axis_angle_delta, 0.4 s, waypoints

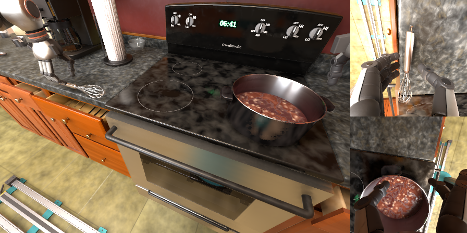R 493 -337 174, -2 -26 -97, -100 3 1, 86, tips 0 -53 145, 23 103 129, 0 51 146, -23 103 129. L 636 560 59, 5 -8 -100, 96 -28 7, 39, tips 0 30 145, 23 -28 147, 0 -28 147, -23 -28 146. Base. Camera 132 13 373, 72 11 -68, 16 -99 0

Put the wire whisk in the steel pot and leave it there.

right position: 0.0 0.0 0.0; gripper: 8.6; thumb: 0.0 -0.1 0.0; index: 0.0 0.0 0.0; middle: 0.0 0.0 0.0; ring: 0.0 0.0 0.0
left position: 0.0 -0.5 -3.2; rotation: 0.01 0.16 -0.99 0.5; gripper: 3.4; thumb: 0.0 -0.4 -0.1; index: 0.0 0.3 -0.1; middle: 0.0 0.3 -0.1; ring: 0.0 0.3 -0.1
base: 0.0 0.0 0.0
